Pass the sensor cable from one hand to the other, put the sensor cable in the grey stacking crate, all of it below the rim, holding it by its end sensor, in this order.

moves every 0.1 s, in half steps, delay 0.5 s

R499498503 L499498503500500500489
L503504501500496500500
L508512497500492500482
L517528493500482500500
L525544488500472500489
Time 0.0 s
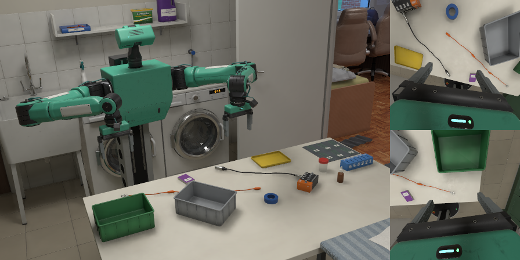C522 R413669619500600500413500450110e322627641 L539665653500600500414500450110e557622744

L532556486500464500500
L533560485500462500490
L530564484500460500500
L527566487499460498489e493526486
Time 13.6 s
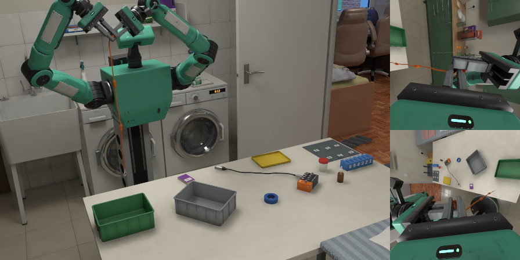C522 R421554634564576510441557444010e334586651 L416555638434548443443418496010e507587715

hold
L506498513
L516498523
R508496502497502499500 L536506536
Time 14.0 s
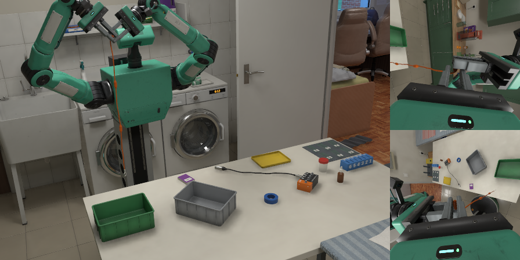C522 R421554634564576510441557444010e334586651 L416555638434548443443418496035e507587715

R521496495 L558518550502498496500
R535496491494504499500 L578532558503494491500e575514536
R547498483494506499500 L588542559507490486500e575510543
R550496481492508498500 L590552555509488482500e571510544
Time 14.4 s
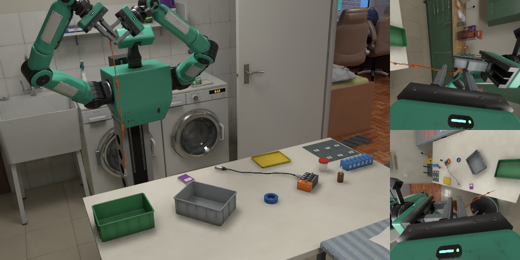C522 R421554634564576510441557444010e334586651 L417555639434548443443418496041e508587715

R549496479491508497500 L587558550510488479500e565512543
R552496477491510497500 L588560545510488479500e562516545
R557496474492510496500 L588560542508486480500
R569496470489510495500 L592562540508486480500
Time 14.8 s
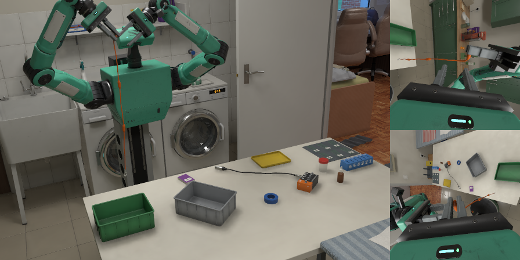C522 R426554632564576507440556443010e337585651 L429560648438552441440420493041e520590720

R585494465487512495500 L592564540507486478500
R594494461487514495500 L591566538507486478500
R597494458486516493500 L589566536507484478500e549520554
R596494457484516491500 L588564535505484479500e547520555
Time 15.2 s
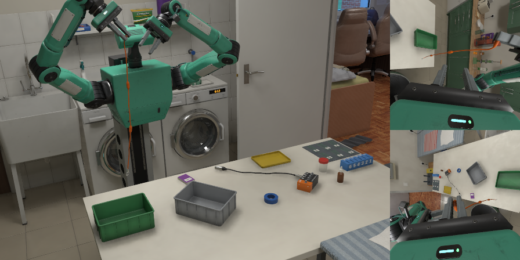C522 R437554626566575499437554444010e343583651 L448572658451564440431430482041e535592730

R596492457484514491500 L584562532505486479500e543524553
R595492458484514491500 L575558529505488482500
R596494457484514491500 L564550524504488485500
R587494461484514491500 L548534518502490489500
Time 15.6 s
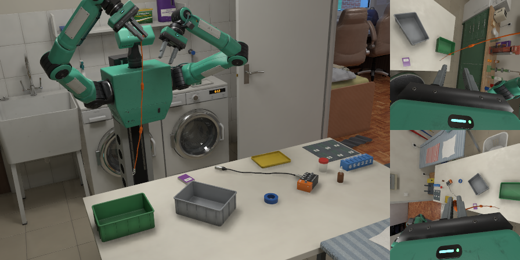C522 R455553618568573487434552445010e355580650 L467586665468572439424442471041e547597741

R570496468487512492500 L531522513502494492500
R555494475490508492500 L514510507
R545494477493506493500
R542496479493508493500
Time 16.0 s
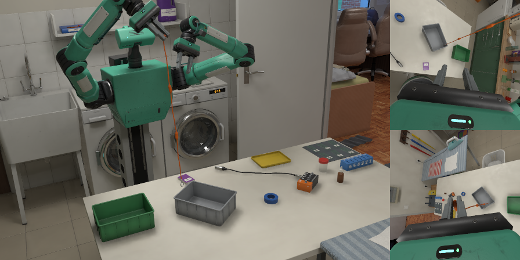C522 R475552608569567473431550447010e370577652 L484599671484577439420454462041e556602752

R543496481492508496500 L497498502
R539496483492506496500
R533496488495504496500
R519496492496504498500
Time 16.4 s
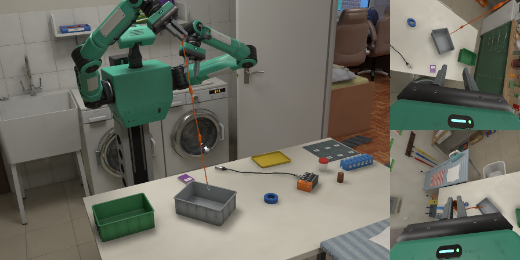C522 R490552601570561463430549448010e384577655 L490604673490579439420458458041e559604757

hold
R497498502499500498500
hold
R494500502
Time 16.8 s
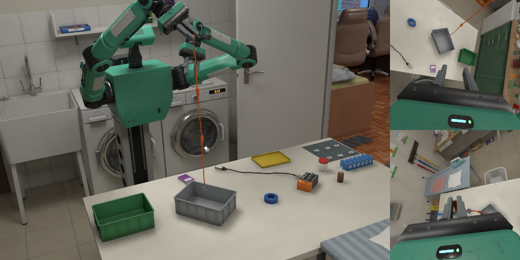C522 R499552597570557456429549449010e395577659 L490604673490579439420458458041e559604757

hold
hold
hold
R494498502 L496500501
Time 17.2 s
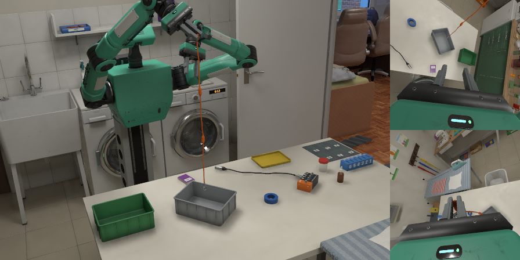C522 R502552596570555455429549449010e399577661 L490604673490579439419458458041e559604757

hold
R494498502 L496498501
hold
L497498502
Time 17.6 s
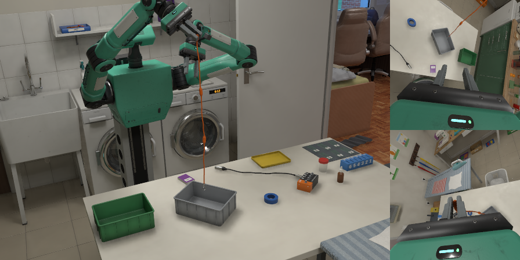C522 R501552596570555455429549449010e398577660 L490604673490579439419458458041e559604757

hold
hold
hold
hold
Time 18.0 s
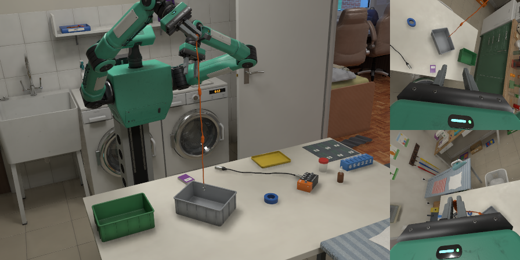C522 R501552596570555455429549449010e398577660 L490604673490579439419458458041e559604757

hold
hold
R511516505
R528536505501500502500
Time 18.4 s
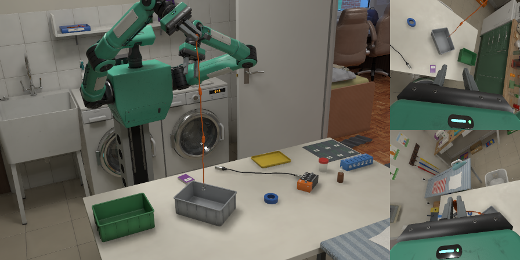C522 R501552596570555455429549449010e398577660 L490604673490579439419458458041e559604757

R544560504501502504500
R553576508501502504500
R551580511501500504500
R540572509503500505500
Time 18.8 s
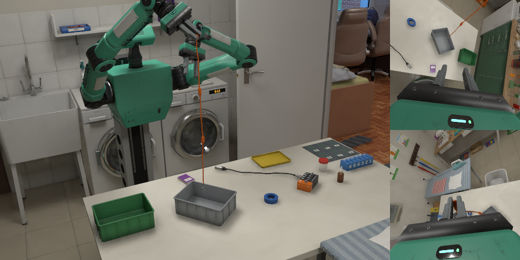C522 R501552596570555455429549449010e398577660 L490604673490579439419458458041e559604757

R526560509502502506500e519518497
R516550509502502506500e512514497
R500538507502502506500
R487532506503502505500
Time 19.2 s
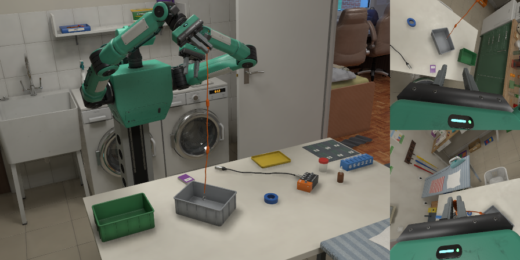C522 R511565597568558455427547450010e401581658 L490604673490579439420458458041e559604757

R474526508503502505500
R467522512503500508500
R460524512503500508500
R456530513503502508500
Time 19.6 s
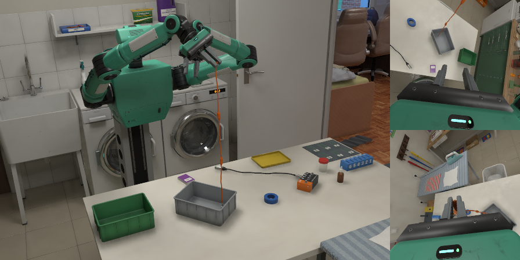C522 R517578598565561455425545452010e403585657 L490604673490579439419458458041e559604757

R446538510503502508500
R442544510503502508500
R449550510504502507500
R462554511504500507500
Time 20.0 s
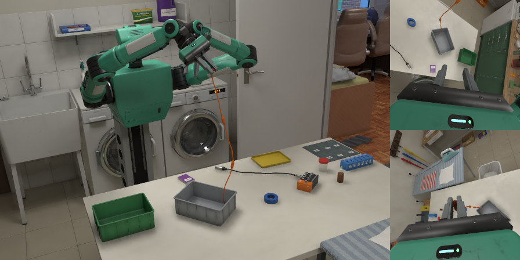C522 R513583600562565455422542453010e398586653 L490604673490579439419458458041e559604757

R478556515503500508500
R490556517503502508500
R497558517503502508500
R499562513503502508500
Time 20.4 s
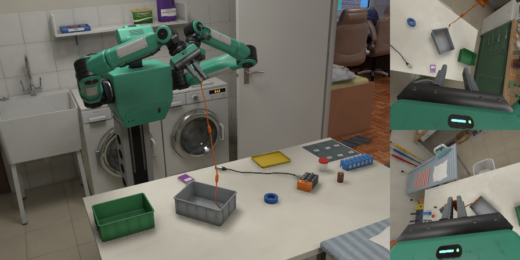C522 R502592602558568455419539455010e386587648 L490604673490579439419458458041e559604757

R509568503502502511500e521516495
R522574490502502511500
R539580479503502508500
R548582468502502506500
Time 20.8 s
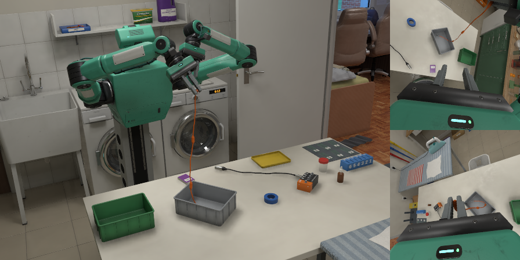C522 R498604604554572456417535457010e380590645 L490604673490579439419458458041e559604757

R549584465503502508500
R544582465503502508500
R538578467502502506500
R533576470500502507500
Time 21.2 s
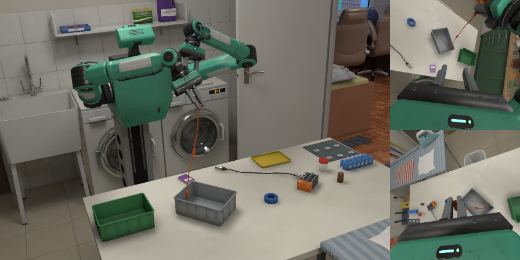C522 R501617604549576457415531458010e383593644 L490604673490579439419458458041e559604757

R525574476501502509500
R517572482501502509500
R504570492502502506500
R489570505502502506500
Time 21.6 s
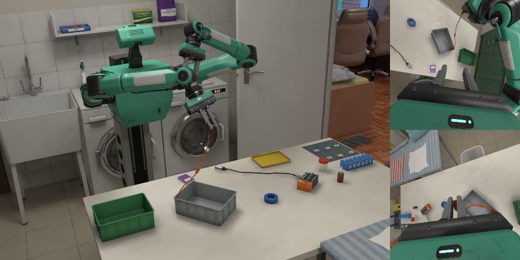C522 R512637596543580459412526460010e397603644 L490604673490579439419458458041e559604757

R471566515502502506500
R461564521503502508500
R456562525503502508500
R452564530503502508500
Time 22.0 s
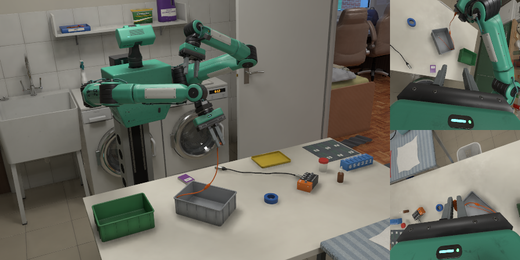C522 R518653591537583459410521462010e408612646 L490604673490579439420458458041e559604757

R442564532503502508500e459508482
R432564539503502508500
R427560542503502508500
R429562541504502507500
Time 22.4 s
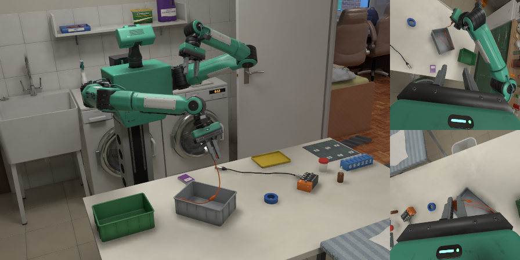C522 R512668593532585459409517463010e405617643 L490604673490579439419458458041e559604757

R445564532504502507500
R466568521503502508500
R487568509503502508500
R498570501503502508500
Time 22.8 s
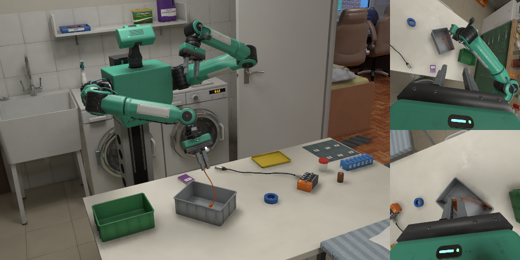C522 R501681600527587460407513465010e395618639 L490604673490579439420458458041e559604757

R507572496501502509500
R512574489500502507500
R522576483502502506500
R529578478502502506500
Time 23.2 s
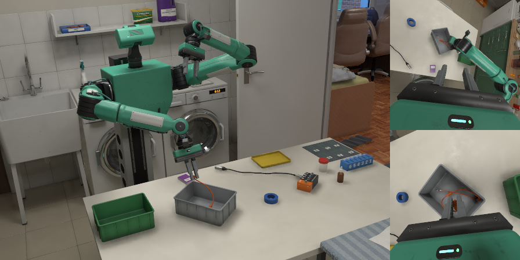C522 R491694605523589461406510466010e387621636 L490604673490579439419458458041e559604757

R536572478501502504500
R539560476499502503500
R531540482499500503500
R518522488
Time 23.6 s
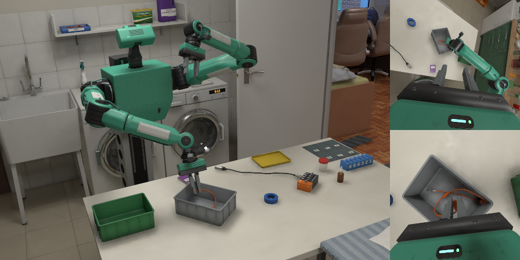C522 R492709604517591462405504468010e394630637 L490604673490579439419458458041e559604757

R507508493
hold
hold
hold
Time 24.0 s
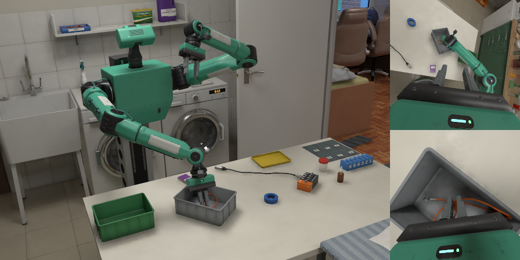C522 R500725599513592464405501469010e406642641 L490604673490579439419458458041e559604757

hold
hold
hold
R498496501
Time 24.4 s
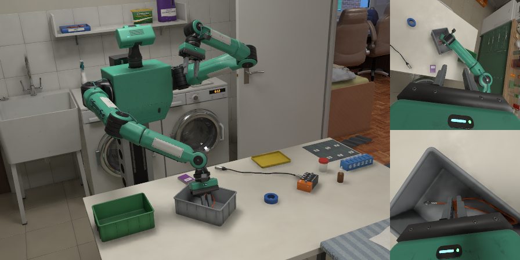C522 R503728598512592463405500469010e411646644 L490604673490579439419458458041e559604757

hold
hold
hold
R498498501500500500516
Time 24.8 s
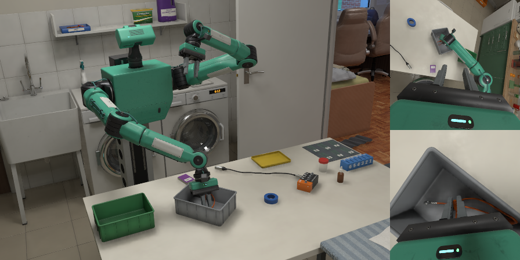C522 R503728598512592463405500469010e411646644 L490604673490579439420458458041e559604757

hold
hold
hold
R497492502
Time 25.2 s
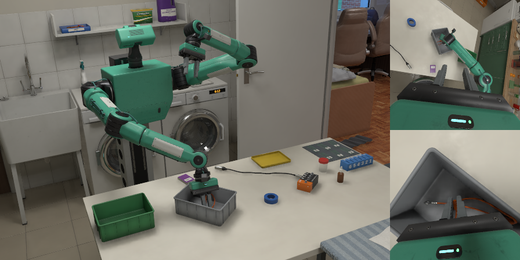C522 R503728597512592463405500469010e411646644 L490604673490579439420458458041e559604757

R494478506
R493456512
R491430516
R492410517500500500506
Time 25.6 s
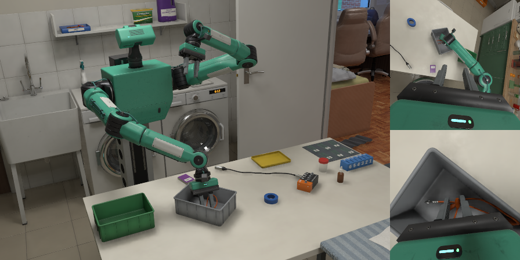C522 R503728597512592464405500469026e411646644 L490604673490579439419458458041e559604757

R492402517e487442495
R494402516500500500509e489442498
R495402513e488444501
R493406512500502500506
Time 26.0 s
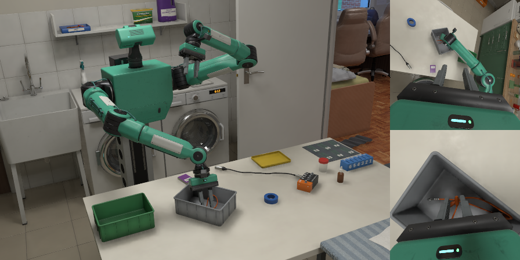C522 R502722599512592463405500469026e409643643 L490604673490579439419458458041e559604757

R495414511
R497432507502500499506
R498454504
R497476502501500502500
